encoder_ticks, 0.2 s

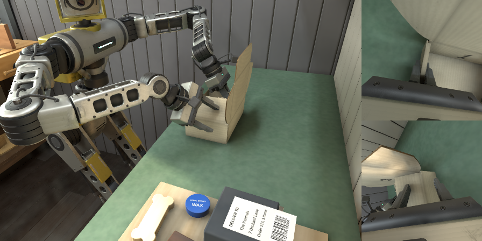R joints 82 51 -83 108 -107 43 74, 537 -96 93, 53 55 -64, 0 -76 -65, 60. L joints 97 36 -105 105 -119 68 78, 534 130 35, 53 0 -85, 0 -100 0, 9. Torso joints 352. Base. Camera 751 -729 492, -38 77 -52, 91 42 -4
2981,2627,1098,3277,831,2537,2892,60,3153,2463,850,3248,691,2824,2933,9,352,0,0,2048

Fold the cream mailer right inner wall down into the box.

2966,2594,1092,3270,786,2535,2927,60,3153,2460,850,3246,693,2825,2933,0,352,0,0,2048
